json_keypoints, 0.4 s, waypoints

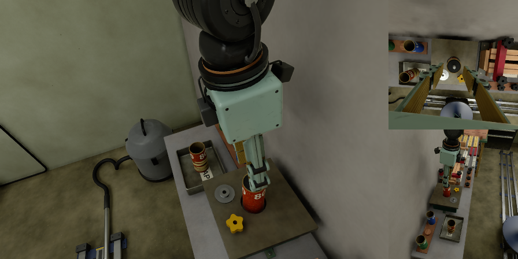R 860 148 257, 10 0 -99, -4 -100 0, 60. Base. Camera 743 -104 659, 6 71 -70, 95 -24 -17
{"arm": {"points": [847.2, 148.1, 376.6, 861.3, 187.3, 257.2, 858.2, 107.8, 257.2]}, "base": [0.0, 0.0, 0.000]}

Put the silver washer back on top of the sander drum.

{"arm": {"points": [810.6, 182.9, 361.1, 812.0, 217.8, 241.1, 812.0, 148.0, 241.1]}, "base": [0.0, -0.2, 0.000]}
